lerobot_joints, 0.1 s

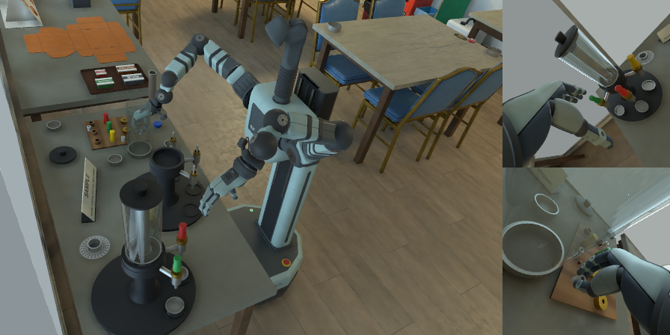R joints 135 69 27 117 46 27 -33, 472 -387 792, 1 1 -100, 94 -34 1, 8, tips 13 29 105, 20 49 105, 6 51 106, -8 34 49. L joints 169 41 27 79 64 -34 -58, 501 398 1140, 0 0 -100, -100 -6 0, 81, tips 13 10 103, 18 -89 104, 3 -89 105, -11 -90 102. Torso joints 623. Base. Camera 890 1030 1939, -45 -60 -66, -87 47 16
{"right_j1.pos": 135.4, "right_j2.pos": 68.9, "right_j3.pos": 27.4, "right_j4.pos": 116.9, "right_j5.pos": 46.2, "right_j6.pos": 27.0, "right_j7.pos": -33.3, "right_grip.pos": 10, "right_thumb_x.pos": 13.1, "right_thumb_y.pos": 29.3, "right_thumb_z.pos": 104.6, "right_index_x.pos": 19.9, "right_index_y.pos": 49.2, "right_index_z.pos": 104.5, "right_middle_x.pos": 5.6, "right_middle_y.pos": 51.2, "right_middle_z.pos": 105.6, "right_ring_x.pos": -8.2, "right_ring_y.pos": 34.0, "right_ring_z.pos": 49.1, "left_j1.pos": 168.6, "left_j2.pos": 40.9, "left_j3.pos": 26.8, "left_j4.pos": 79.3, "left_j5.pos": 64.0, "left_j6.pos": -34.1, "left_j7.pos": -58.1, "left_grip.pos": 100, "left_thumb_x.pos": 12.6, "left_thumb_y.pos": 10.3, "left_thumb_z.pos": 103.3, "left_index_x.pos": 17.8, "left_index_y.pos": -89.0, "left_index_z.pos": 104.3, "left_middle_x.pos": 3.4, "left_middle_y.pos": -89.5, "left_middle_z.pos": 105.3, "left_ring_x.pos": -10.6, "left_ring_y.pos": -90.1, "left_ring_z.pos": 102.1, "t1.pos": 623.4, "forward.pos": 0.0, "left.pos": 0.0, "turn_left.pos": 0.0}

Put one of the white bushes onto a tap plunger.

{"right_j1.pos": 145.0, "right_j2.pos": 70.1, "right_j3.pos": 28.2, "right_j4.pos": 117.7, "right_j5.pos": 54.4, "right_j6.pos": 21.1, "right_j7.pos": -33.8, "right_grip.pos": 0, "right_thumb_x.pos": 12.7, "right_thumb_y.pos": 36.6, "right_thumb_z.pos": 102.8, "right_index_x.pos": 19.5, "right_index_y.pos": 47.7, "right_index_z.pos": 104.0, "right_middle_x.pos": 5.1, "right_middle_y.pos": 46.0, "right_middle_z.pos": 103.1, "right_ring_x.pos": -8.2, "right_ring_y.pos": 33.9, "right_ring_z.pos": 49.0, "left_j1.pos": 168.6, "left_j2.pos": 40.9, "left_j3.pos": 26.8, "left_j4.pos": 79.3, "left_j5.pos": 64.0, "left_j6.pos": -34.0, "left_j7.pos": -58.1, "left_grip.pos": 100, "left_thumb_x.pos": 12.6, "left_thumb_y.pos": 10.3, "left_thumb_z.pos": 103.3, "left_index_x.pos": 17.8, "left_index_y.pos": -89.0, "left_index_z.pos": 104.3, "left_middle_x.pos": 3.4, "left_middle_y.pos": -89.5, "left_middle_z.pos": 105.3, "left_ring_x.pos": -10.6, "left_ring_y.pos": -90.1, "left_ring_z.pos": 102.1, "t1.pos": 623.4, "forward.pos": 0.0, "left.pos": 0.0, "turn_left.pos": 0.0}
